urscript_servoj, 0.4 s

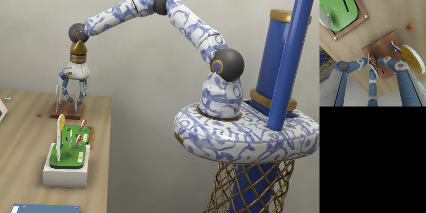R joints -109 -58 -127 86 -51 61 73, 476 -334 69, 0 -1 -100, 20 -98 1, 26, tips 0 -22 147, 18 10 147, -18 11 147. Torso joints 536. Camera 815 1052 622, -42 -83 -36, -91 41 11
servoj([-1.9062, -1.0170, -2.2231, 1.5014, -0.8901, 1.0703, 1.2710])
rq_move(208)
set_thumb([0.000, -0.022, 0.147])
set_index([0.018, 0.010, 0.147])
set_middle([-0.018, 0.011, 0.147])
set_torso([0.536])

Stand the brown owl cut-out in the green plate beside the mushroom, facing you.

servoj([-1.9060, -1.0160, -2.2228, 1.5023, -0.8906, 1.0693, 1.2714])
rq_move(225)
set_thumb([0.000, -0.016, 0.147])
set_index([0.015, 0.009, 0.147])
set_middle([-0.013, 0.008, 0.147])
